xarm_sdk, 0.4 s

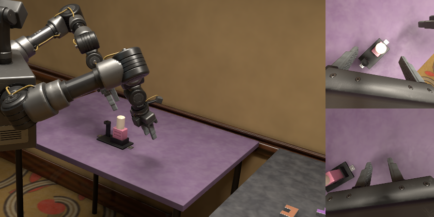R 596 -134 124, 43 11 -90, 24 -97 0, 38. L 515 66 191, 43 -19 -88, -41 -91 0, 100. Base. Camera -154 -1692 908, 42 83 -36, 90 -42 9
right.set_servo_cartesian([596.0, -133.8, 124.2, -179.9, -26.0, 13.7])
right.set_gripper_position(296)
left.set_servo_cartesian([515.1, 66.3, 191.1, -180.0, -27.9, -24.1])
left.set_gripper_position(773)
base.move(0.0, 0.0, 0.0)

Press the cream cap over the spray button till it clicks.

right.set_servo_cartesian([595.8, -133.7, 124.2, -179.9, -26.1, 13.7])
left.set_servo_cartesian([455.5, 107.5, 217.8, -179.9, -27.8, -24.1])
left.set_gripper_position(850)
